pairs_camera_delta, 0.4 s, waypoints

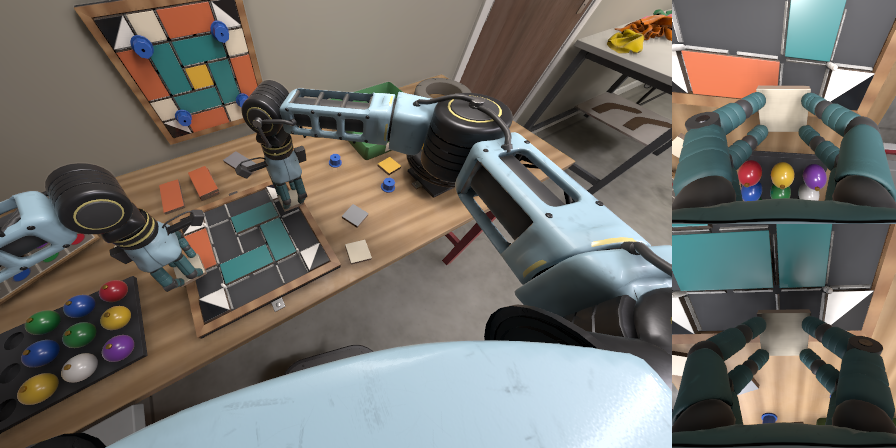R -113 -71 587, 0 55 83, -46 -74 49, 32, tips 19 -24 130, 19 24 131, -19 24 131, -19 -24 131. L -305 87 484, -1 53 85, 56 70 -44, 32, tips 19 23 131, 19 -25 131, -19 -24 131, -19 23 131. Base. Head -14 57. Camera 532, 0 -54 -84

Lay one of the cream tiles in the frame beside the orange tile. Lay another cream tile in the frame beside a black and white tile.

R: position x=-18 y=-7 z=+14 rotation rx=+1.0 ry=-1.0 rz=-0.8 grip=-15 thumb thumb_x=+0 thumb_y=+18 thumb_z=-7 index index_x=+0 index_y=-29 index_z=-12 middle middle_x=+0 middle_y=-30 middle_z=-13 ring ring_x=+0 ring_y=+29 ring_z=-13 | L: position x=+24 y=+15 z=+3 rotation rx=-0.4 ry=+3.5 rz=+4.5 grip=-15 thumb thumb_x=+0 thumb_y=-16 thumb_z=-6 index index_x=+0 index_y=+25 index_z=-9 middle middle_x=+0 middle_y=+26 middle_z=-10 ring ring_x=+0 ring_y=-24 ring_z=-9 | base forward=+0 left=+0 turn_left=+0.0 | head pan=+0.1 tilt=+0.0
